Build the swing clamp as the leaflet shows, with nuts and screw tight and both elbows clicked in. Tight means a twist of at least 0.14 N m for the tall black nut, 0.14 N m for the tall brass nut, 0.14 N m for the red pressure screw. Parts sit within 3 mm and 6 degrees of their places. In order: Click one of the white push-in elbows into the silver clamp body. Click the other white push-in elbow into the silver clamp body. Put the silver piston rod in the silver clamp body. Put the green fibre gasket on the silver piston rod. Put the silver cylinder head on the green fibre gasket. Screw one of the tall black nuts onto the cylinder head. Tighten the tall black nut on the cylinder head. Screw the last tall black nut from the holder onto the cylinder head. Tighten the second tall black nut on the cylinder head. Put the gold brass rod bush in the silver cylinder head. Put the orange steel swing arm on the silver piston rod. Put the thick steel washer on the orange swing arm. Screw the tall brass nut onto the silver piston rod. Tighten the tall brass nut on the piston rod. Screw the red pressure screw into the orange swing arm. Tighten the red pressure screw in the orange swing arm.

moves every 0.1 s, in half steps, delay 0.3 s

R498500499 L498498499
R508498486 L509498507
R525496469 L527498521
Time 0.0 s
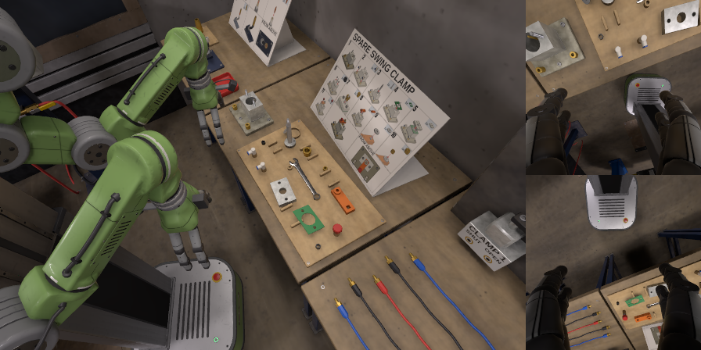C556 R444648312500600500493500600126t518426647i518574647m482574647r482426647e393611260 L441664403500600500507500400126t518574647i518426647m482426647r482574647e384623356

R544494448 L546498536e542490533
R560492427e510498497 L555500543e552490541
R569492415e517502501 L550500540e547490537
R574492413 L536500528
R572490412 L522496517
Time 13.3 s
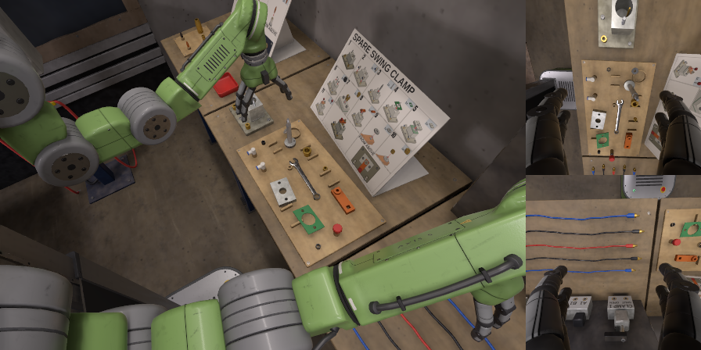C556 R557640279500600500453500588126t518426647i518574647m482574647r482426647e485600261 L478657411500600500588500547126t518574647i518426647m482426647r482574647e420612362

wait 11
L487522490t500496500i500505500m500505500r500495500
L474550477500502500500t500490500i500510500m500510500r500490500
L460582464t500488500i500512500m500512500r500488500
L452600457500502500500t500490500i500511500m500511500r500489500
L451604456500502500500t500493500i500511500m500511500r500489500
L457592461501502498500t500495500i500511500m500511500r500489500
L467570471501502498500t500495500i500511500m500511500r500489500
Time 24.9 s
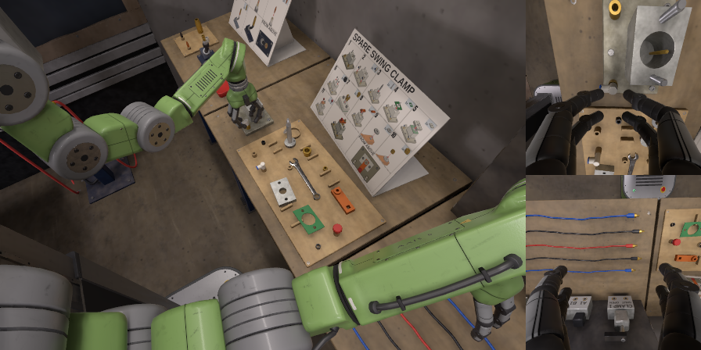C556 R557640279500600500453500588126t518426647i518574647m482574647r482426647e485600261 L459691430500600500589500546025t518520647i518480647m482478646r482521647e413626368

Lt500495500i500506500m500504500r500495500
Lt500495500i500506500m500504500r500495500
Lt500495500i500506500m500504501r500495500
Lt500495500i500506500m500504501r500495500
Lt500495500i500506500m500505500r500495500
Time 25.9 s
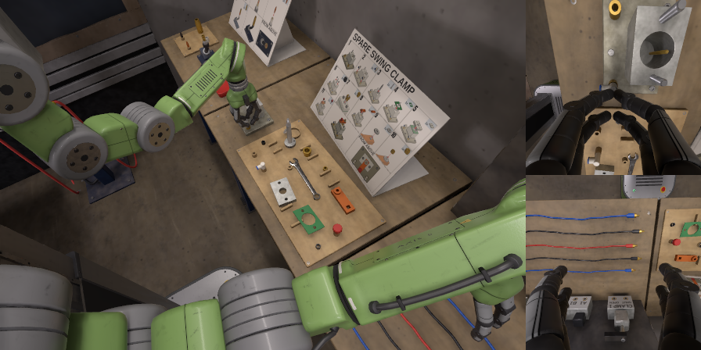C556 R557640279500600500453500588126t518426647i518574647m482574647r482426647e485600261 L459691430500600500589500546000t518506648i518493648m482491647r482506647e413626368

L497518498i500506498
L498520499t500494498i500507498m500505498r500495498
L498522499t500489495i500515494m500512494r500488494
Lt500485492i500521490m500519490r500481490
Lt500484491i500524489m500520489r500481489
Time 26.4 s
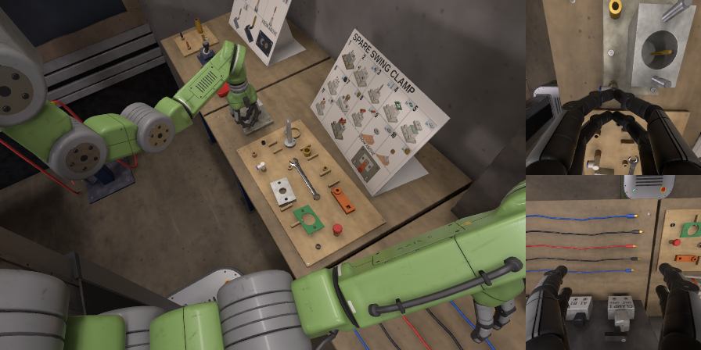C556 R557640278500600500453500588126t518426647i518574647m482574647r482426647e485600261 L459693430500600501589499546000t518506647i518494646m482492647r482505647e413626368

Lt500484492m500519490r500481490
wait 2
L496508499t500479488i500531483m500527484r500474484
L497496498496498499500t500476486i500535479m500531480r500470480
L498484496498494499500t500475485
L499474492498482499500t500476485
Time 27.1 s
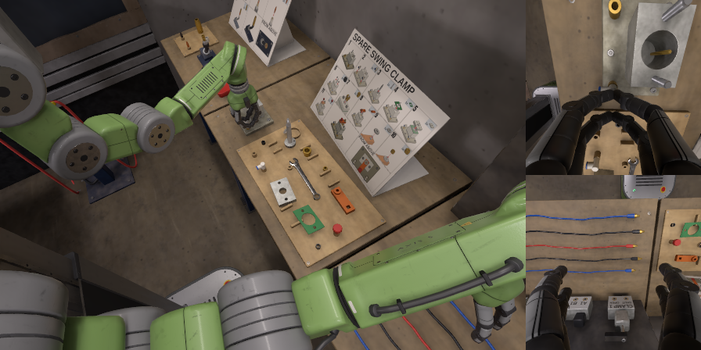C556 R557640278500600500453500588126t518426647i518574647m482574647r482426647e485600262 L460693430500600502589499546000t518505647i518495646m482494646r482504646e413626368

L500472477498454499500t500486491i500522487m500520488r500481488
L503478464498426499500t500506498i500497497m500497498r500504498
L506490457500410500500t500516500i500480500m500481501r500521501
L509498456500404500500t500515500i500477501m500480501r500522501
L509502456499404502500t500516501r500518502
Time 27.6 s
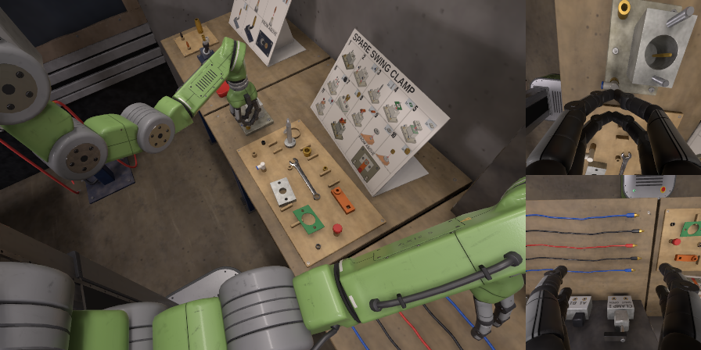C556 R557640279500600500453500588126t518426647i518574647m482574647r482426647e485600261 L460689428500600500580500559000t518505647i518496647m482494646r482504646e413626366

L508502458497404500500
L508502458498404499500m500497500
L508500458500402500500t500501500
L506500457500402500500
L507500455498404499500
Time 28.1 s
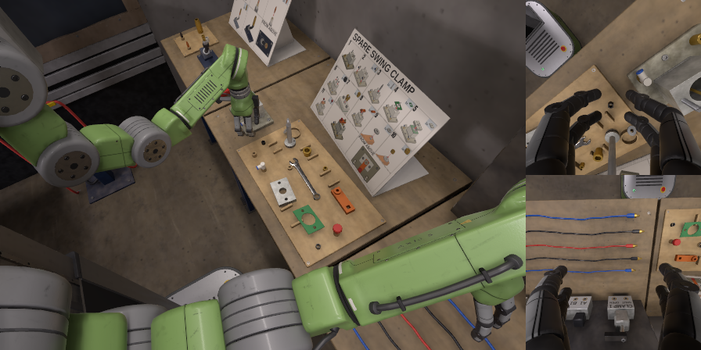C556 R557640279500600500453500588126t518426647i518574647m482574647r482426647e485600261 L462688417500600500511500599036t518526647i518474647m482474646r482526646e410630359

L506500457498404499500
L508500458498404499500
L508500458500404500500
L508500458498404499500
L508502458498404499500
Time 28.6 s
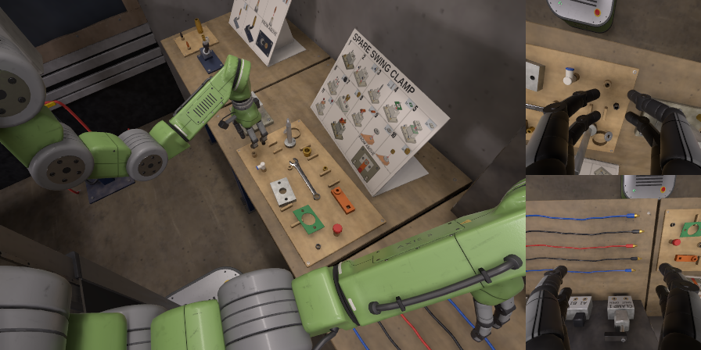C556 R557640279500600500453500588126t518426647i518574647m482574647r482426647e485600261 L464688406500600500432500573038t518527647i518473647m482473646r482527647e408634353

L506500459498406499500
L506500464499416502500
L503500470497430500500
L503500477498448499500
L502500484500466500500
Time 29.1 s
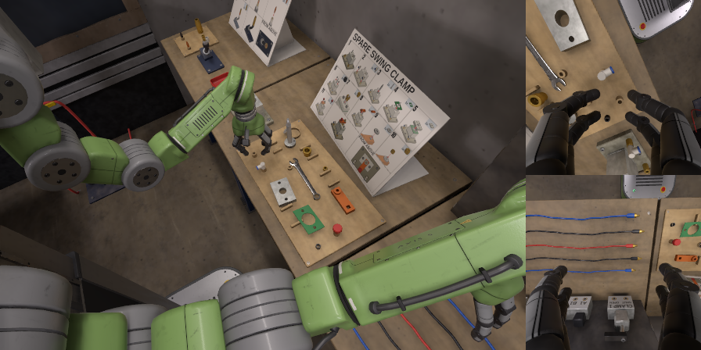C556 R557640279500600500453500588126t518426647i518574647m482574647r482426647e485600261 L467689396500600501400500497038t518527647i518473647m482473646r482527647e406637349

L502500491500480500500
L498500496500490500500
hold
L498498499
hold
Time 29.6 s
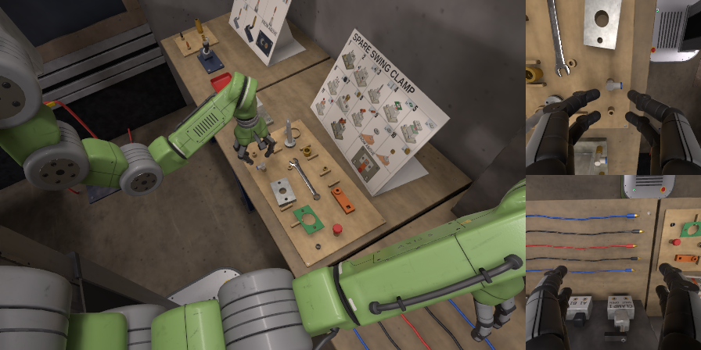C556 R557640279500600500453500588126t518426647i518574647m482574647r482426647e485600261 L468689390500600500410500456038t518527647i518473647m482473646r482527647e405639347

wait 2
L497516500
L496530502
L496538502
L497534500
L498528499
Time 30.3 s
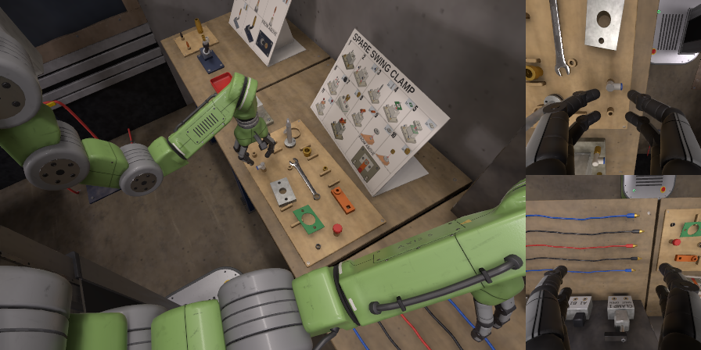C556 R557640279500600500453500588126t518426647i518574647m482574647r482426647e485600261 L468690390500600500411500455038t518527647i518473647m482473646r482527647e405639347

L498520499
L497514500
L497508500
hold
hold
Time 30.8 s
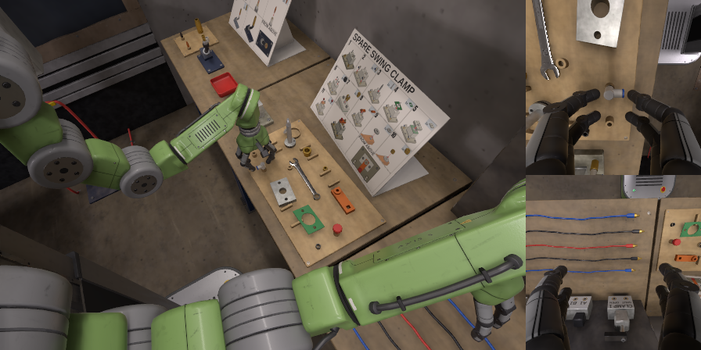C556 R557640279500600500453500588126t518426647i518574647m482574647r482426647e485600261 L468698390500600500411500455038t518527647i518473647m482473646r482527647e404640347

hold
Lt500495500i500505500m500505500r500495500
Lm500510500
Lt500495500i500505500m500505500r500495500
Lt500495500i500505500m500505500r500495500
Lt500495500i500505500m500503500r500495500
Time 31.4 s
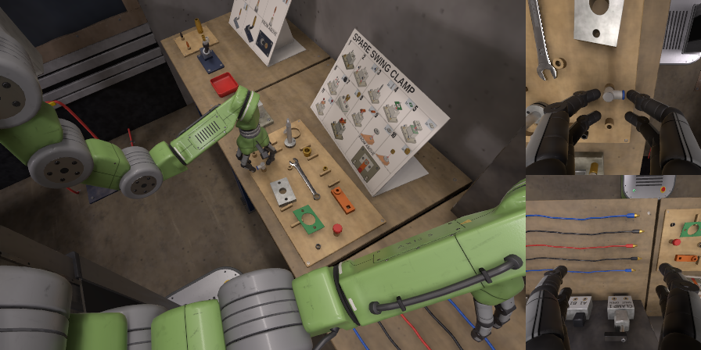C556 R557640279500600500453500588126t518426647i518574647m482574647r482426647e485600261 L468699390500600500411500455033t518524647i518475647m482475646r482525647e404641346

Lt500497499i500504499m500504499r500497499
L498500499t500492496i500512495m500510496r500491496
Lt500488494i500519492m500516493r500485493
Lt500487495i500520492m500515494r500485494
Lt500486495i500520493m500510496
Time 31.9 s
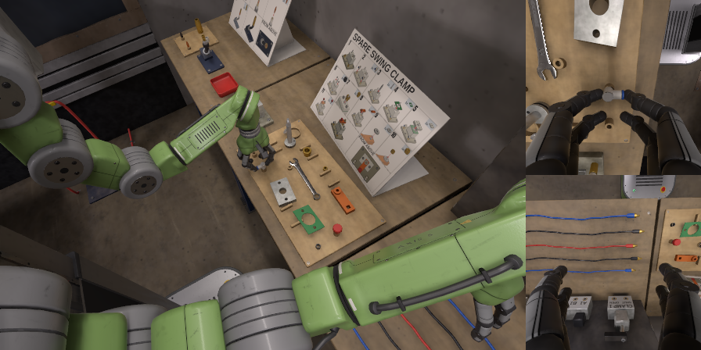C556 R557640279500600500453500588126t518426647i518574647m482574647r482426647e485600261 L468699390500600500411500455026t518521647i518478647m482483646r482518646e404641346

hold
hold
L498472503
L493446512
L481438546
L467448581
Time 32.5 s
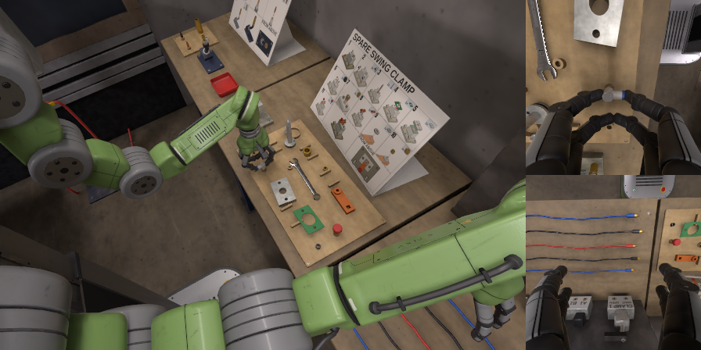C556 R557640279500600500453500588126t518426647i518574647m482574647r482426647e485600261 L468699390500600500411500455024t518520646i518480646m482495641r482507642e404640346

L456462611500500500500
Re502502501 L452476623e517474556
L450484626501498498500
L450484629
L450486626
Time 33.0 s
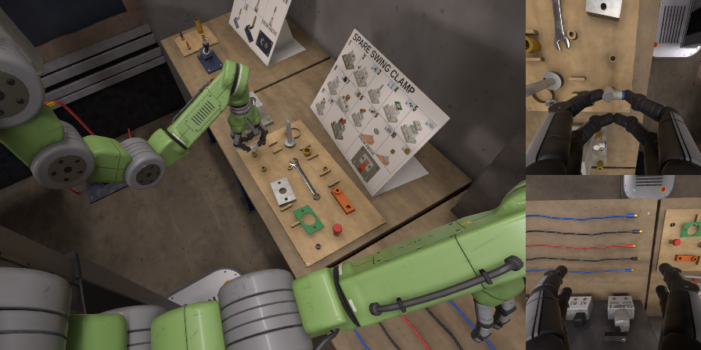C556 R557640279500600500453500588126t518426647i518574647m482574647r482426647e485600261 L462687405500600500411501455024t518520646i518480646m482495641r482507642e407637352

L450484626
L450484626
L451486624503498500500
L459506608
L467528584
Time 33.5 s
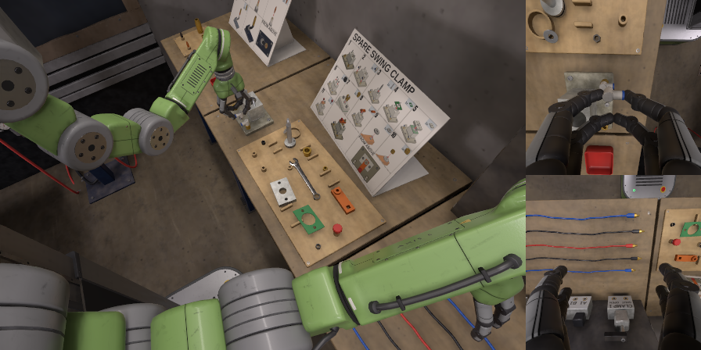C556 R557640279500600500453500588126t518426647i518574647m482574647r482426647e485600261 L450684437501600500411501454024t518520646i518480646m482495641r482507642e410630371

L480540548
L492538519
L500528500
L501514496
L501504496
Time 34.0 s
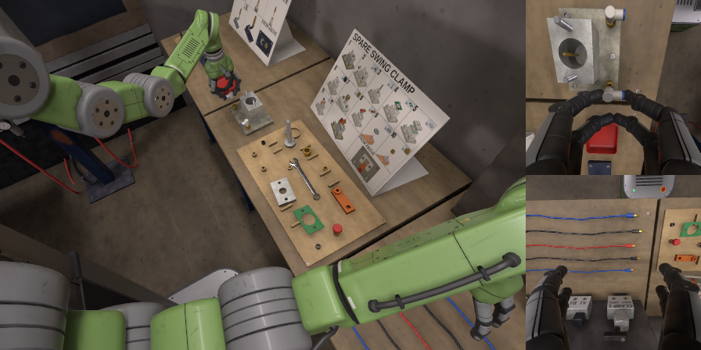C556 R557640279500600500453500588126t518426647i518574647m482574647r482426647e485600261 L440689462501600500412501453024t518520646i518480646m482495641r482507642e411620390

L498502496503500500500
hold
hold
hold
hold
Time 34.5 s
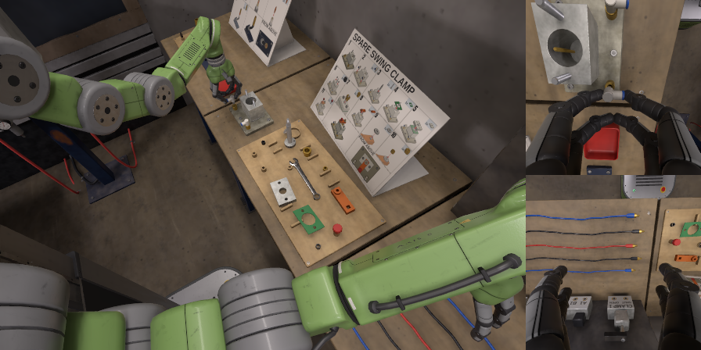C556 R557640279500600500453500588126t518426647i518574647m482574647r482426647e485600261 L440692462501600501412502453024t518520646i518480646m482495641r482507642e411621390

hold
L500496497
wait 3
L498498496
L498502496503496500500
L498504496504494498500
L500506497
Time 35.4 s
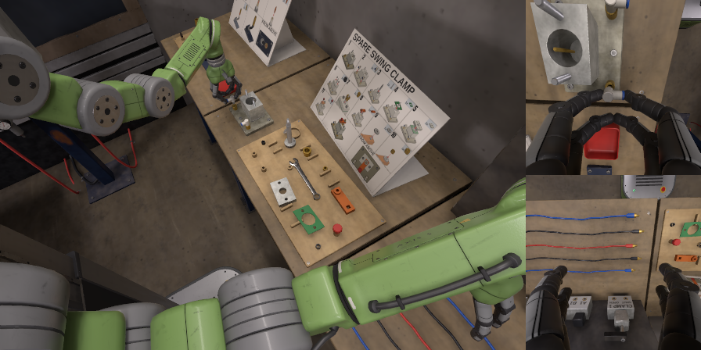C556 R557640279500600500453500588126t518426647i518574647m482574647r482426647e485600261 L440692462501600502412502453024t518520646i518480646m482495641r482507642e411621390

L498508499
L498510499
hold
L498500499
hold
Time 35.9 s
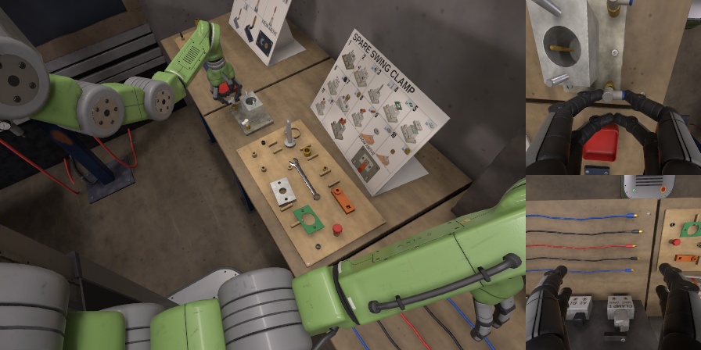C556 R557640279500600500453500588126t518426647i518574647m482574647r482426647e485600261 L440694462502600503413503451024t518520646i518480646m482495641r482507642e410623388

hold
hold
L500506497
L500512497t500490497i500516495m500504499r500496499
L500510497t500497499i500505498m500501499r500499499
Lt500501500i500499500m500499500r500501500
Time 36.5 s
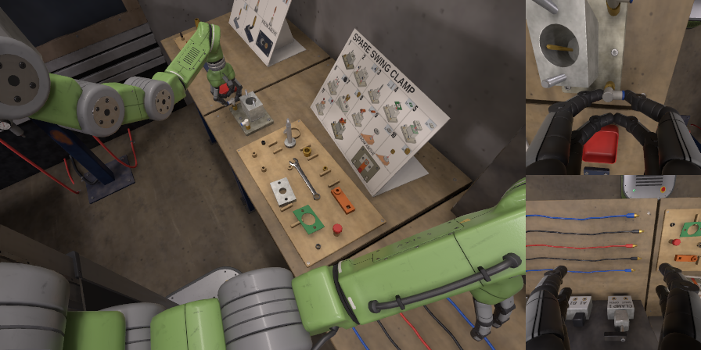C556 R557640279500600500453500588126t518426647i518574647m482574647r482426647e485600261 L440695462502600503413503451024t518520646i518480646m482495641r482507642e410623389

Lm500499500r500501500
Lt500501500i500498500m500498500r500502500
Lt500502500i500498500m500498500r500502500
Lt500504500i500496500m500496500r500504500
Lt500503500i500497500m500495501r500505501
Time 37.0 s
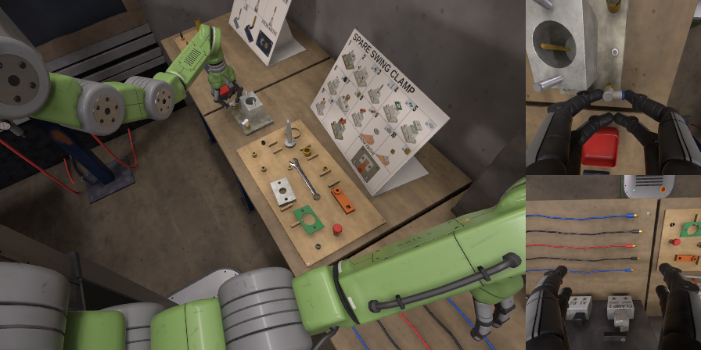C556 R557640279500600500453500588126t518426647i518574647m482574647r482426647e485600261 L440697462502600503413503451028t518522646i518478646m482493642r482508642e410623389

Lt500501500i500499500m500489503r500510503
Lm500488504r500511504
L500496497m500489503r500509503
L500480497m500493502r500506502
L500466500499502502500
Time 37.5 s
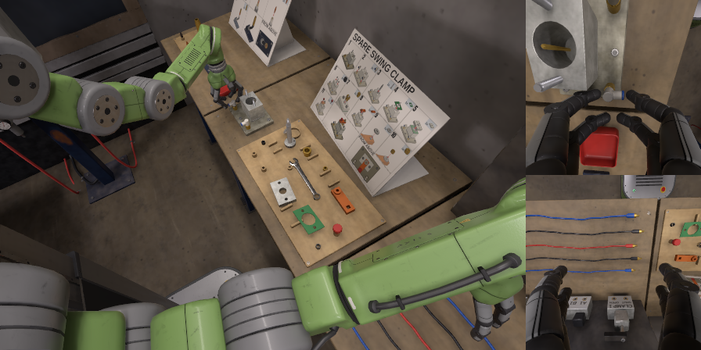C556 R557640279500600500453500588126t518426647i518574647m482574647r482426647e485600261 L440696462502600503413503451035t518525646i518475647m482487643r482514643e410623389

L505468504498504503500
L511480506495504503500m500499500r500501500
L508492503495504503500r500501500
Lm500499500
L500496497
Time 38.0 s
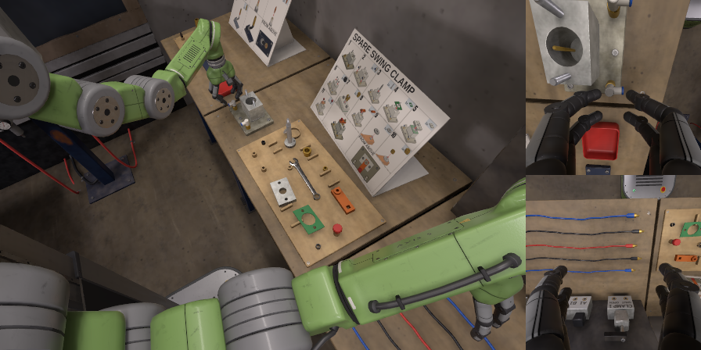C556 R557640279500600500453500588126t518426647i518574647m482574647r482426647e485600261 L440692463501600502412502452034t518525646i518475647m482476646r482524646e411621389

hold
hold
hold
Lt500498500i500503500m500502500r500497500
Lt500496500i500505500m500505500r500495500
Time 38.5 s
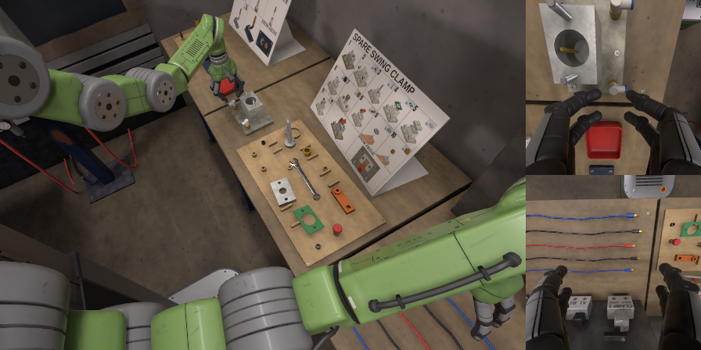C556 R557640279500600500453500588126t518426647i518574647m482574647r482426647e485600261 L442691463500600500411500454034t518525646i518475647m482475646r482525646e413619392

Lt500496500i500505500
Lt500496500i500505500m500505500r500495500
Lt500496500i500505500m500505500r500495500
Lt500496500i500505500r500495500
Lt500496500i500505500m500505500r500495500
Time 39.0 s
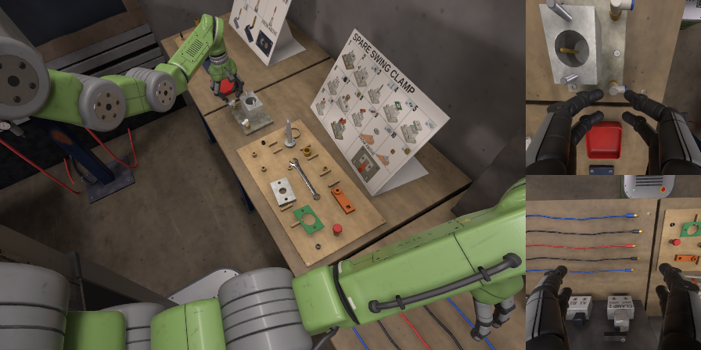C556 R557640279500600500453500588126t518426647i518574647m482574647r482426647e485600261 L442691463500600500411500454026t518521646i518479647m482479646r482520646e413619392

Lt500496500i500505500m500505500r500495500
Lt500496500i500505500m500505500r500495500
Lt500496500i500505500m500505500r500495500
Lt500496500i500505500m500505500r500495500
Lt500496500i500505500m500505500r500495500
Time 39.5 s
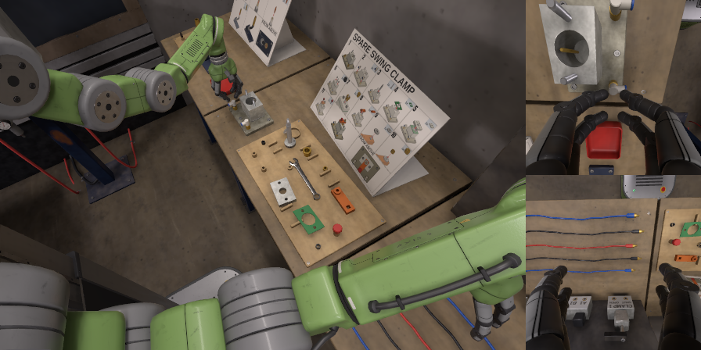C556 R557640279500600500453500588126t518426647i518574647m482574647r482426647e485600261 L442691463500600500411500454013t518515646i518486647m482485646r482514647e413619392

Lt500496500i500505500m500505500r500495500
Lt500496500i500504500m500505500r500496500
L500500497t500496500i500503500
L500508497t500499499i500504498m500504498r500496498
L500514497t500494497i500511495m500510495r500489495
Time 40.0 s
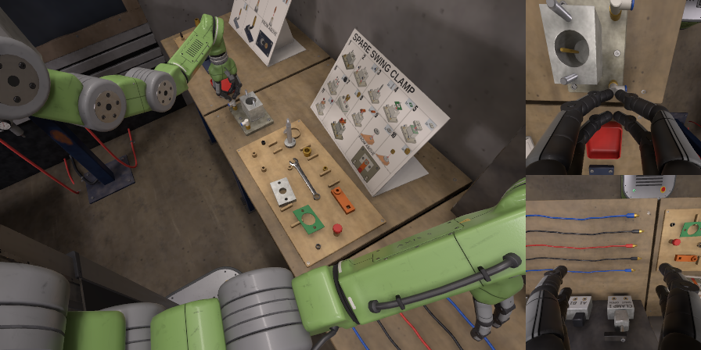C556 R557640279500600500453500588126t518426647i518574647m482574647r482426647e485600261 L442691463500600500411500454000t518508646i518493647m482492647r482507647e413619392

L497516498t500496498i500507497m500507497r500492497
L497514498t500496499i500506498
L495516496
L495520496t500493498i500509497m500510496r500489496
Lt500493497m500511495r500489495
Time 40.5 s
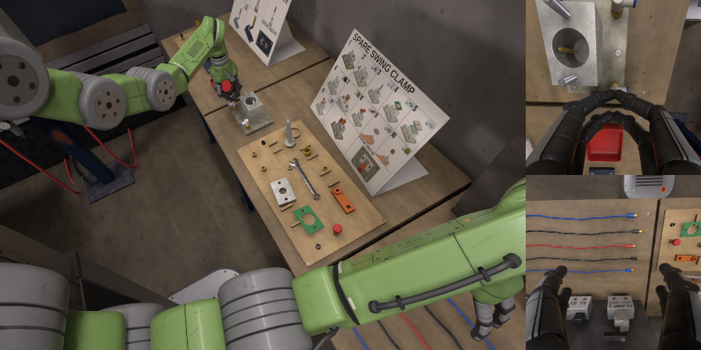C556 R557640279500600500453500588126t518426647i518574647m482574647r482426647e485600261 L442693463500600500411500454000t518508646i518496646m482494647r482506647e413619392

Lt500492496i500510496m500512494r500488494
Lt500491496i500511496m500513494r500487494
Lt500490496i500512495m500515493r500486493
L494518495t500489495i500513494m500516492r500485492
Lt500488495i500515494m500517492r500483492
L494516495t500487494i500516492m500518491r500482490
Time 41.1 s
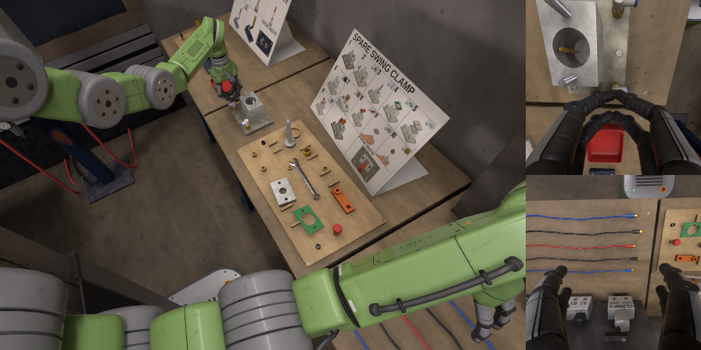C556 R557640278500600500453500588126t518426647i518574647m482574647r482426647e485600261 L442693464501600500411501454000t518508647i518497645m482494647r482505647e413618393

L494506495t500486494i500517492m500519490r500481490
L494494495t500485493i500518491m500521489r500480489
L495482496t500485493i500519490m500522488r500479488
L499466494i500521489r500478488
L510440485500502500500t500485492i500522488m500523487r500477487
L526422470500504500500
L555432446500508500500t500491495i500513492m500515491r500485491
L579454425500512500500t500503498i500497498m500499497r500502497
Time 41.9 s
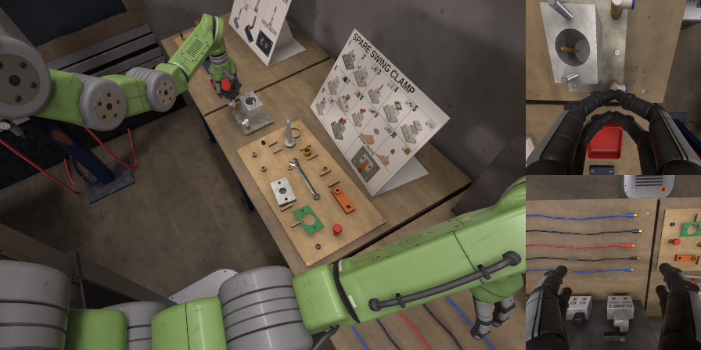C556 R557640279500600500453500588126t518426647i518574647m482574647r482426647e485600261 L442690463500600500411500454000t518507646i518496646m482494647r482505647e412619392

L592470415499514502500t500511500i500486500m500488500r500513500
L595474412499514502500t500511501i500485502m500487501r500514501
L593476410497514500500i500488502
L592474412498514499500
L592474412498516499500
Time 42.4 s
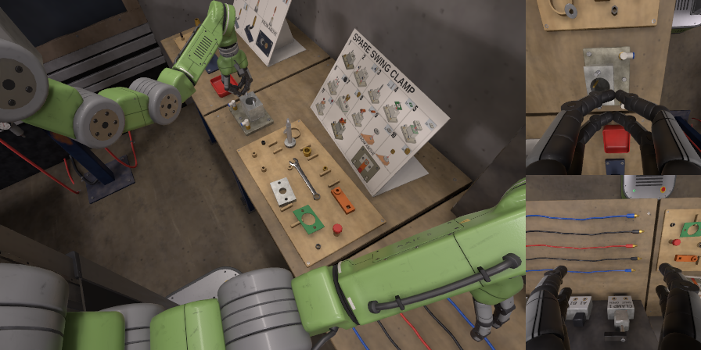C556 R557640279500600500453500588126t518426647i518574647m482574647r482426647e485600261 L457676450500600501408501461002t518511645i518493645m482492645r482508645e417621383

L591476414498514499500
L580478423498512499500
L566480435498510499500
L547486453500508500500
L532490469500506500500
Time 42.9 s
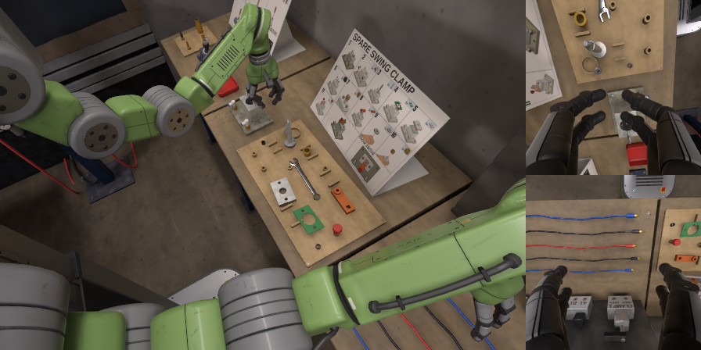C556 R557640279500600500453500588126t518426647i518574647m482574647r482426647e485600261 L481670428500600500404500473022t518519647i518481647m482481647r482519647e427621374

L516494482
L507496491498502499500
L501498496
hold
hold
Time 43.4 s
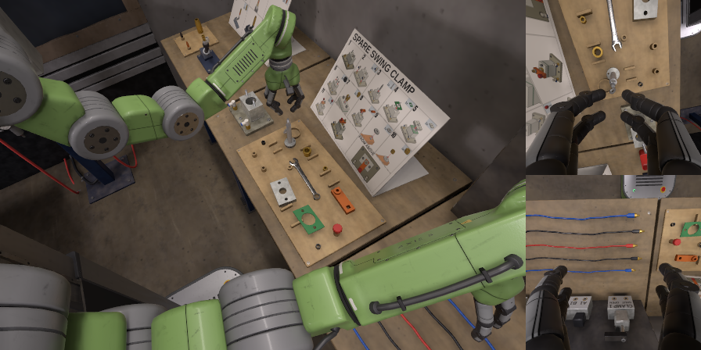C556 R557640279500600500453500588126t518426647i518574647m482574647r482426647e485600261 L493667417500600500402500479022t518519647i518481647m482481647r482519647e433619370

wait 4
L497498500
hold
L497498500
hold
hold
L497516500500512500500
L497534500500520500500
L497544500500518500500
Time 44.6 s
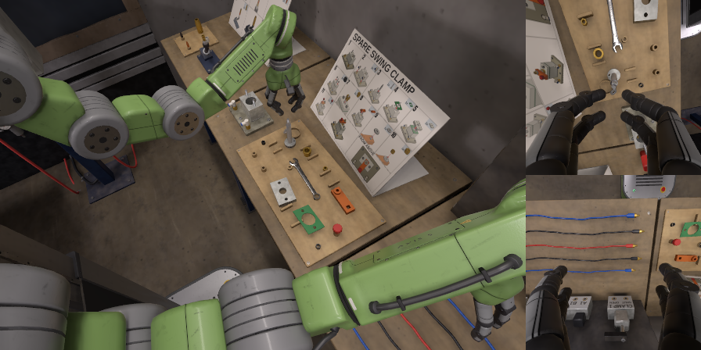C556 R557640279500600500453500588126t518426647i518574647m482574647r482426647e485600261 L493667417500600500402500479022t518519647i518481647m482481647r482519647e433619370

L499540502
L498534499
L497528498
L497518498
L497510500
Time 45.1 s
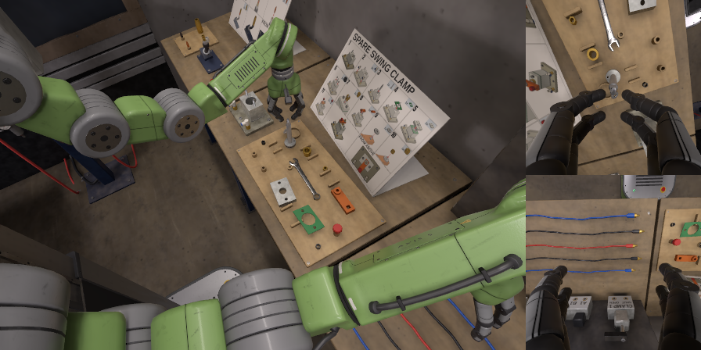C556 R557640279500600500453500588126t518426647i518574647m482574647r482426647e485600261 L494676417500600500401500490022t518519647i518481647m482481647r482519647e433621370

L498504499
L498500499
hold
Lt500497500i500503500m500503500r500497500
Lt500495500i500505500m500505500r500494500
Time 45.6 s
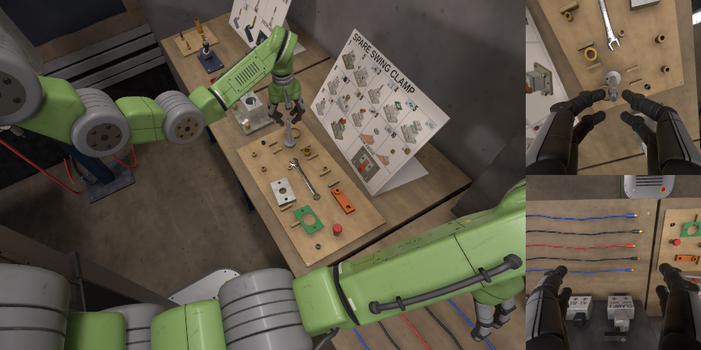C556 R557640279500600500453500588126t518426647i518574647m482574647r482426647e485600261 L493680417500600500401500490022t518519647i518481647m482481647r482519647e432622370

Lt500495500i500505500m500505500
Lt500495500i500505500m500505500r500494500
Lt500495500i500505500m500505500r500494500
Lt500495500i500505500m500505500r500494500
Lt500497500i500501500m500505500r500494500
Lt500500499m500505500r500494500
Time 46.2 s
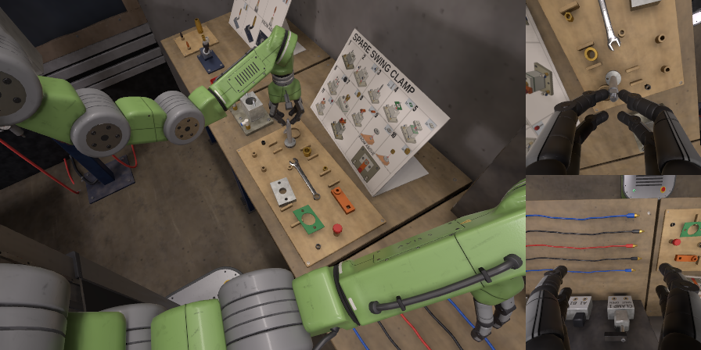C556 R557640279500600500453500588126t518426647i518574647m482574647r482426647e485600261 L493679417500600500401500490011t518513647i518486647m482486647r482513647e432622370

Lt500500499m500505500
Lt500493497i500510496m500507497r500493496
Lt500484493i500522489m500519489r500481488
Lt500476488i500532481m500529481r500470480
Lt500476487i500534480m500530480r500469479
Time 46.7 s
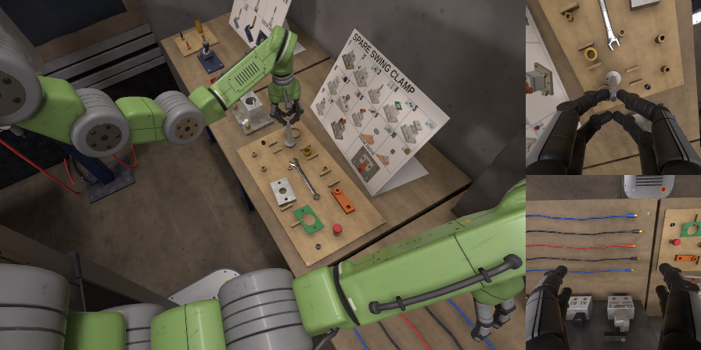C556 R557640279500600500453500588126t518426647i518574647m482574647r482426647e485600261 L493679417500600500401500490008t518511647i518487647m482492647r482506648e432622370

Lr500470480
Li500534480
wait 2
L498488499
L497478500
L492460507
L485448513500496500500
L472432526500492500500
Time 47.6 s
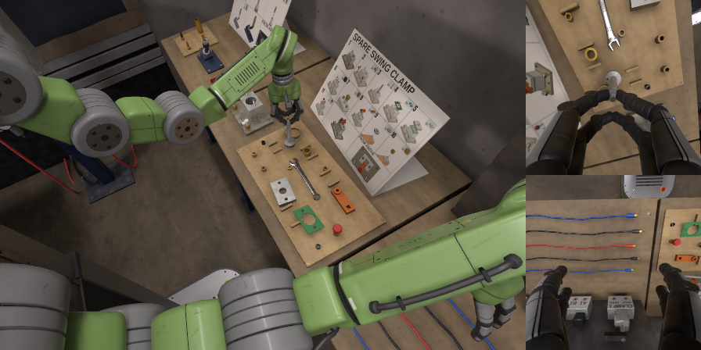C556 R557640279500600500453500588126t518426647i518574647m482574647r482426647e485600261 L494678417500600500401500490004t518509646i518489646m482495645r482504646e432622370

L461426540500488500500
L447420558500484500500
L436422572499480502500
L427426583499476502500
L422432589499476502500
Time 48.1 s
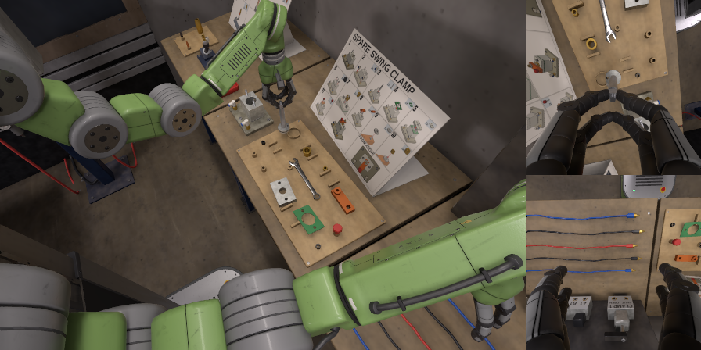C556 R557640279500600500453500588126t518426647i518574647m482574647r482426647e485600261 L488664423501600501401501484004t518509646i518489646m482495645r482504646e431619372

L422444586500476500500
L427458580500476500500
L437484567500480500500
L450506555500484500500
L464532536502488501500
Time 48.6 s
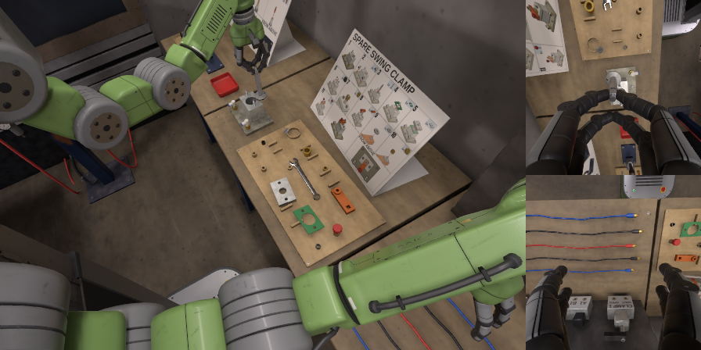C556 R557640279500600500453500588126t518426647i518574647m482574647r482426647e485600261 L468647447501600500407501462004t518509646i518489646m482495645r482504646e425608386

L477544523502492501500
L488550509
L494544501
L498532496
L501518496
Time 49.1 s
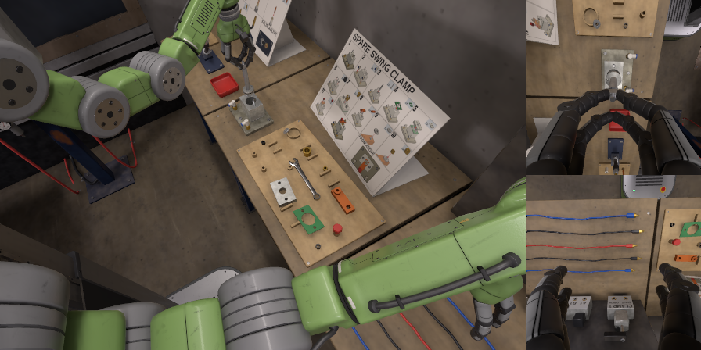C556 R557640279500600500453500588126t518426647i518574647m482574647r482426647e485600261 L459654456500600500411500454004t518509646i518489646m482495645r482504646e422609391

L500508497
L498504496
hold
hold
hold
